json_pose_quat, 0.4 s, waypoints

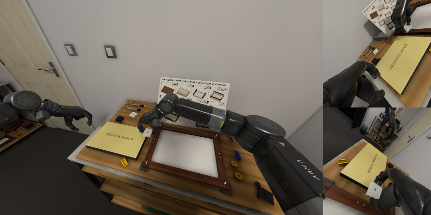R 525 74 91, 1 0 -100, 32 95 1, 40, tips 15 18 124, 24 73 125, 6 74 125, -10 41 62, -21 40 56. L 522 398 136, 0 0 -100, -79 61 0, 40, tips 15 -19 124, 24 -74 126, 7 -74 126, -10 -40 66, -21 -39 60. Base. Head 0 30. Camera 137 2 530, 81 0 -59, 0 -100 0
{"right": {"position": [0.525, 0.074, 0.091], "rotation": [0.005, 0.164, 0.986, 0.002], "gripper": 0.040, "thumb": [0.015, 0.018, 0.124], "index": [0.024, 0.073, 0.125], "middle": [0.006, 0.074, 0.125], "ring": [-0.010, 0.041, 0.062], "little": [-0.021, 0.040, 0.056]}, "left": {"position": [0.522, 0.398, 0.136], "rotation": [0.001, 0.440, -0.898, 0.001], "gripper": 0.040, "thumb": [0.015, -0.019, 0.124], "index": [0.024, -0.074, 0.126], "middle": [0.007, -0.074, 0.126], "ring": [-0.010, -0.040, 0.066], "little": [-0.021, -0.039, 0.060]}, "base": [0.000, 0.000, 0.000], "head": [-0.002, 0.523]}

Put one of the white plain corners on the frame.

{"right": {"position": [0.425, 0.070, 0.088], "rotation": [0.000, 0.177, 0.984, -0.003], "gripper": 0.026, "thumb": [0.015, 0.023, 0.123], "index": [0.024, 0.071, 0.125], "middle": [0.006, 0.074, 0.126]}, "left": {"position": [0.522, 0.398, 0.135], "rotation": [0.001, 0.440, -0.898, 0.000], "index": [0.024, -0.074, 0.125], "middle": [0.007, -0.075, 0.126]}, "head": [-0.003, 0.522]}
